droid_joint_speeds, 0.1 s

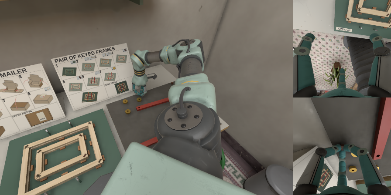R joints 69 84 -93 77 -109 79 54, 359 -642 31, 0 0 -100, -10 99 0, 3, tips 0 -10 147, 9 6 147, -6 4 146. L joints 108 27 -94 108 -108 109 -45, 444 85 279, 0 0 -100, 0 -100 0, 142, tips 0 82 147, 71 -41 147, -71 -41 147. Torso joints 440. Base. Head -65 44. Camera 60 -78 619, 30 -65 -70, -91 -42 0

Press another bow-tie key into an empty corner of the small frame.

[0.32, 0.16, 0.20, 0.29, -0.40, 0.63, -0.12, 1.00, 0.000, 0.000, 0.000, 0.000, 0.000, 0.000, 0.000, 0.000, 0.000, 0.00, 0.00, 0.00, 0.00, 0.00, 0.00, 0.00, 0.00, 0.000, 0.000, 0.000, 0.000, 0.000, 0.000, 0.000, 0.000, 0.000, 0.000, 0.000, 0.000, 0.00, 0.00, 0.00]
